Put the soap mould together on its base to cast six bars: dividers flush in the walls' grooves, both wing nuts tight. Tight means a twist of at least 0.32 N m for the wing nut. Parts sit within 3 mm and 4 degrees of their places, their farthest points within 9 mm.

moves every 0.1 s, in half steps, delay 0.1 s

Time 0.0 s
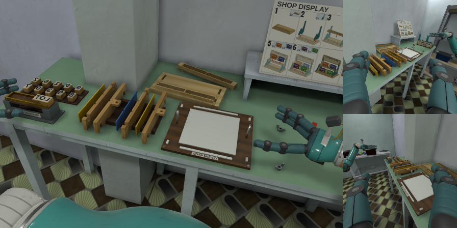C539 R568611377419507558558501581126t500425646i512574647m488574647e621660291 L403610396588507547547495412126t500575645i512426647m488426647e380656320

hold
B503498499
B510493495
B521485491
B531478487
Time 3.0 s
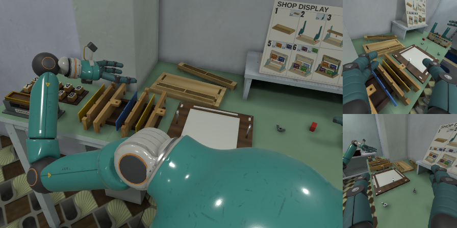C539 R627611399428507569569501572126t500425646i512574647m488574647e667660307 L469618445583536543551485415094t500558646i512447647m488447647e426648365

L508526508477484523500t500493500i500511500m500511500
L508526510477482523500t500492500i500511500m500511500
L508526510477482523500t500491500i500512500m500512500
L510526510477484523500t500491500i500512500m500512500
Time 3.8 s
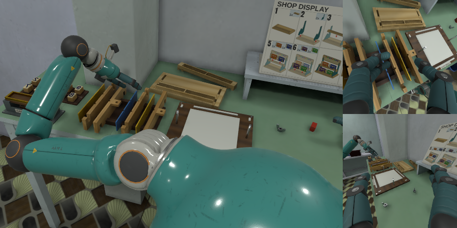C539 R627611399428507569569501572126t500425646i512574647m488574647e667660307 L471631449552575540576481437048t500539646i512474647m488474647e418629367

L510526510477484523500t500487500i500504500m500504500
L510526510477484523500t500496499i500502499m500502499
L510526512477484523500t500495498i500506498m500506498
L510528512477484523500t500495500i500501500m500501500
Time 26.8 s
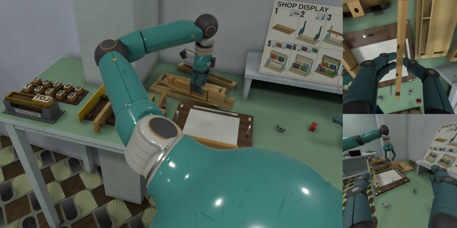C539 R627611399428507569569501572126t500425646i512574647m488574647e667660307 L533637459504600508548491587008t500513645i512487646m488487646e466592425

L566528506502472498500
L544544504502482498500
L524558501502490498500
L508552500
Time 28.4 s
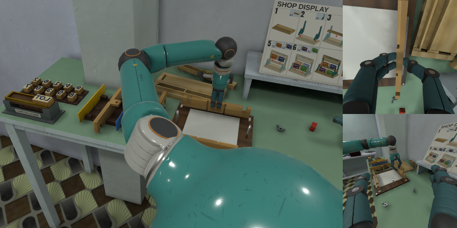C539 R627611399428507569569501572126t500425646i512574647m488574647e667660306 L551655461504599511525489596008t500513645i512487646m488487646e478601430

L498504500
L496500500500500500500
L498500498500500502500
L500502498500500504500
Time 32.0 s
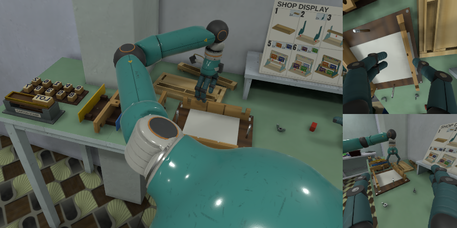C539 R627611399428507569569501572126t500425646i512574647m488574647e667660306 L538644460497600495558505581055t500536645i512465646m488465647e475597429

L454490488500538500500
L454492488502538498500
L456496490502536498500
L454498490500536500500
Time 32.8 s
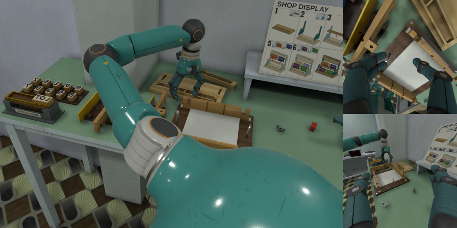C539 R627611399428507569569501572126t500425646i512574647m488574647e667660306 L519642455497600499593503537055t500537645i512464646m488464647e457594420

L456508490500538498500
L456510488500538498500
L454514488500536498500
L454516488500536498500
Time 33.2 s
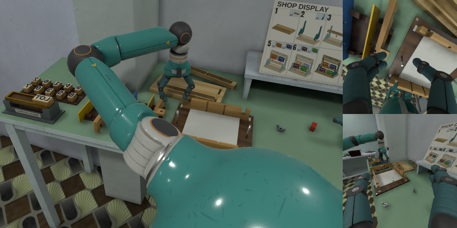C539 R627611399428507569569501572126t500425646i512574647m488574647e667660306 L509644453498600500599502510055t500537645i512464646m488464647e448592414

L454518490500538498500
L456520490500538500500
L462518491500532500500
L470514493500524500500
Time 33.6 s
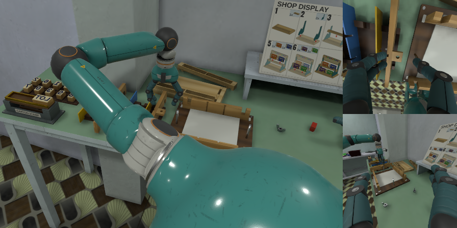C539 R627611399428507569569501572126t500425646i512574647m488574647e667660306 L500648450499600500599501483055t500537645i512464646m488464647e440590407

L484506495500514498500
L494502498
L500500500500500500500
hold
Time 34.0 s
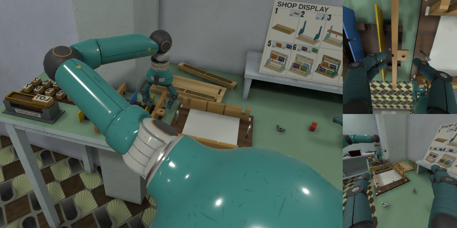C539 R627611399428507569569501572126t500425646i512574647m488574647e667660306 L496650449500600500597500474055t500537645i512464646m488464647e438589403

L500502502
L500510500
L500522498
L502530498498498502500
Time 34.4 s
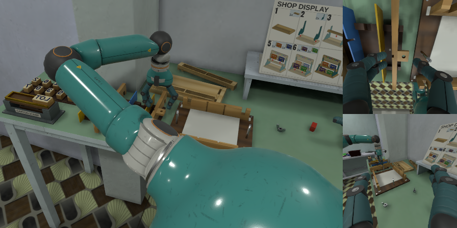C539 R627611399428507569569501572126t500425646i512574647m488574647e667660306 L496651449500600500597500474055t500537645i512464646m488464647e438589404

L500532500
L500526500
L500518500
L500510500
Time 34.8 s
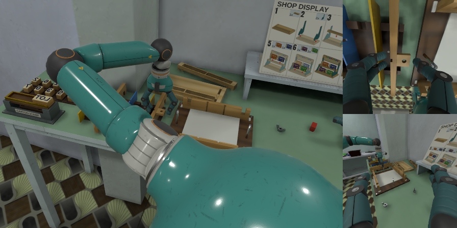C539 R627611399428507569569501572126t500425646i512574647m488574647e667660306 L497657449499600499597501475055t500537645i512464646m488464647e438591405

L500504500
hold
Lt500496500i500504500m500504500
Lt500495500i500505500m500505500
Lt500495500i500505500m500505500
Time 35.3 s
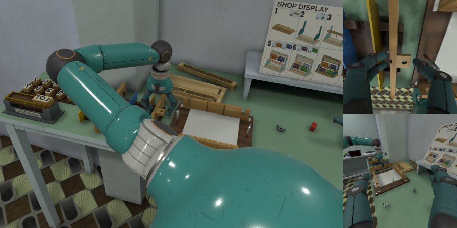C539 R627611399428507569569501572126t500425646i512574647m488574647e667660306 L497658449499600499597501475052t500535645i512466646m488466647e438591405

Lt500495500i500505500m500505500
Lt500495500i500505500m500505500
Lt500495500i500505500m500505500
Lt500500501i500505500m500505500
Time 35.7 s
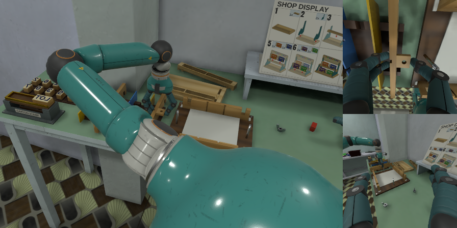C539 R627611399428507569569501572126t500425646i512574647m488574647e667660306 L497658449499600499597501475041t500530646i512471647m488471647e438591405

Lt500496499i500503499m500503499
Lt500489497i500507498m500507498
Lt500481494i500511497m500511497
Li500512497m500513496
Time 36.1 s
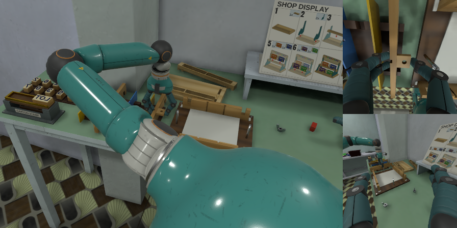C539 R627611399428507569569501572126t500425646i512574647m488574647e667660306 L497658449499600499597501475039t500529645i512473646m488473647e438591405

Lt500482494i500514496m500514496
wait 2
L500488500
L500474500e500486496
L500460500
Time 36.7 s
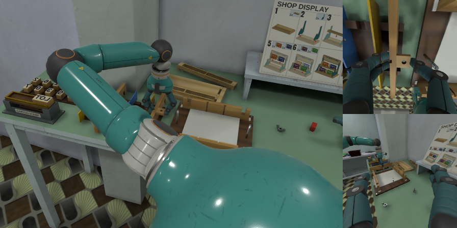C539 R627611399428507569569501572126t500425646i512574647m488574647e667660306 L497656449499600499597501475038t500528645i512473646m488473647e438591405

L500450500
L502436500
L506430500
L518438497
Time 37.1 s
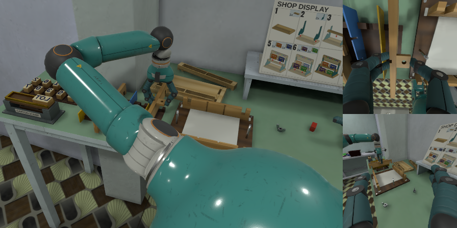C539 R627611399428507569569501572126t500425646i512574647m488574647e667660307 L497645449499600499597501475038t500528645i512473646m488473647e438588404

L536454491
L561476484
L581490479
L595498475e556514552
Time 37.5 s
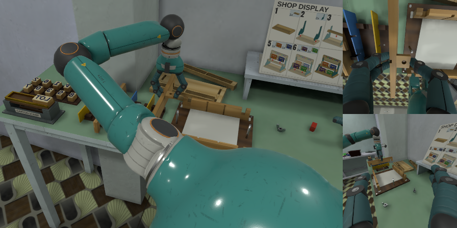C539 R627611399428507569569501572126t500425646i512574647m488574647e667660307 L507637447499600499597501475038t500528645i512473646m488473647e442588408

L601500474
L603500472
L603502470
L605500472
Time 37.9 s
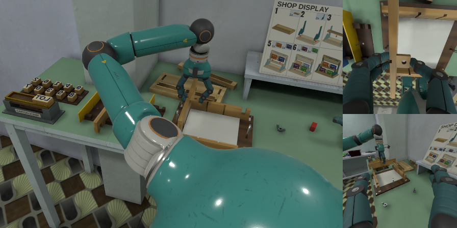C539 R627611399428507569569501572126t500425646i512574647m488574647e667660307 L525637442499600499597501475038t500528645i512473646m488473647e456592420

L605500472
L605500472
L603500472e597502526
L601498474e595498518
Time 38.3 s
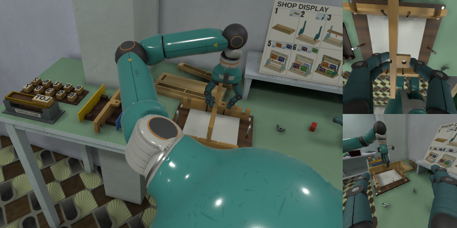C539 R627611399428507569569501572126t500425646i512574647m488574647e667660307 L551637435499600499597501475038t500528645i512473646m488473647e477595429

L595498475e592500511
L579500479e576498505
L561504482
L538508489
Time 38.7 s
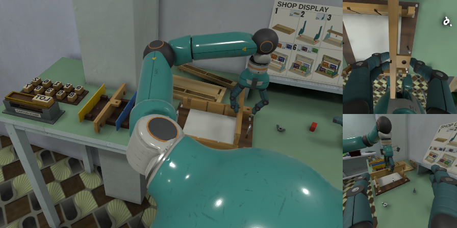C539 R627611399428507569569501572126t500425646i512574647m488574647e667660307 L570638431498600499597501475038t500528645i512473646m488473647e496595432

L518516495
L506512498
hold
hold
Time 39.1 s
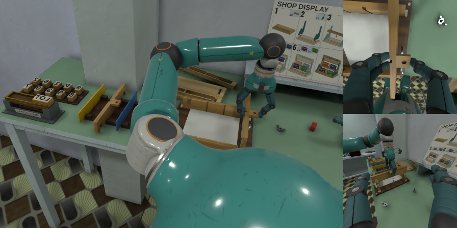C539 R627611399428507569569501572126t500425646i512574647m488574647e667660307 L574640430499600499597501475038t500528645i512473646m488473647e501596432

L496510500
L496522500502500502500
L496522500
L498514498
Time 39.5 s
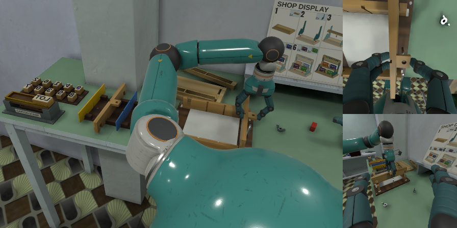C539 R627611399428507569569501572126t500425646i512574647m488574647e667660307 L573643430498600500597502475038t500528645i512473646m488473647e501597432

L500514500
L500518500
L500524500
L500526500
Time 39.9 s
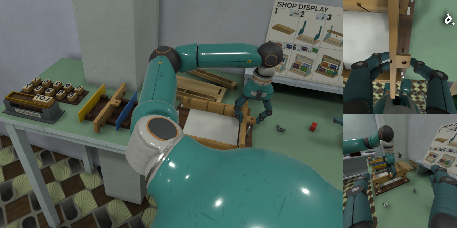C539 R627611399428507569569501572126t500425646i512574647m488574647e667660307 L573647429498600500597502475038t500528645i512473646m488473647e501599432

L500524500
L500522500
L500524498
L500524498
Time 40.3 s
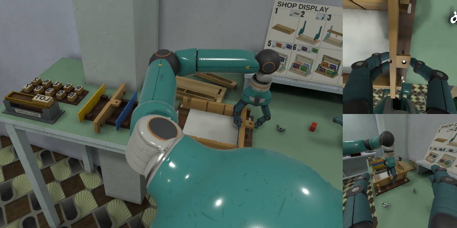C539 R627611399428507569569501572126t500425646i512574647m488574647e667660307 L573653430498600500597502475038t500528645i512473646m488473647e500602432

hold
L502496500
L502496500
L500506500
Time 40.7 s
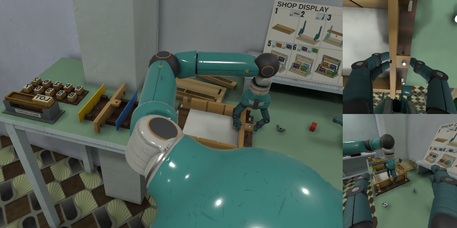C539 R627611399428507569569501572126t500425646i512574647m488574647e667660307 L573655429498600500597502475038t500528645i512473646m488473647e500603432

L500512500
L500510500
hold
hold
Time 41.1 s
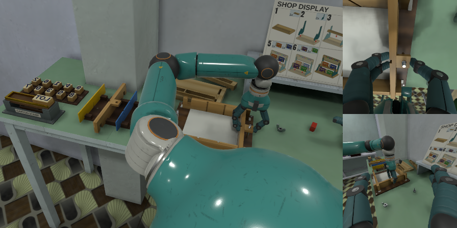C539 R627611399428507569569501572126t500425646i512574647m488574647e667660307 L573657430498600500597502475038t500528645i512473646m488473647e500604432

hold
L500504500t500491498i500507499m500507499
Lt500501500i500500501m500501500
Lt500502500i500499500m500499500
Lt500502500i500497500m500497500
Lt500503500i500496500m500496500
Lt500506500i500493500m500493500
